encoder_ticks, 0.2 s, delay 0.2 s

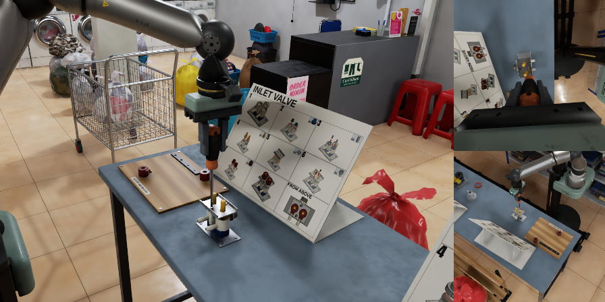R joints 79 30 -49 88 23 72 -129, -166 -491 224, 0 0 -100, 3 100 0, 32. Torso joints 514. Base. Camera -825 -73 582, 74 -51 -43, -56 -83 3
2944,2390,1493,3053,2315,2870,581,32,514,0,0,2048

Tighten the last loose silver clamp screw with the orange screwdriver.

2868,2446,1358,3057,2404,2902,1130,26,514,0,0,2048
